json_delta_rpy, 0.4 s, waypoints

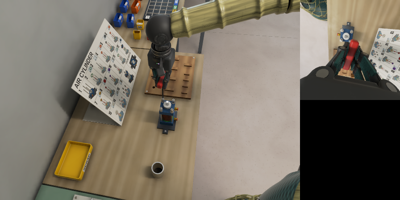R 674 -190 259, -1 0 -100, 98 19 -1, 16. Base. Camera 403 275 921, 33 -46 -83, -86 -51 -7

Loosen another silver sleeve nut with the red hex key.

{"arm": {"position": {"x": 0.4, "y": 0.2, "z": 1.5}, "rotation": {"roll": -0.1, "pitch": -0.3, "yaw": -50.9}, "grip": 0.00}, "base": {"forward": 0.1, "left": 0.0, "turn_left": 0.0}}
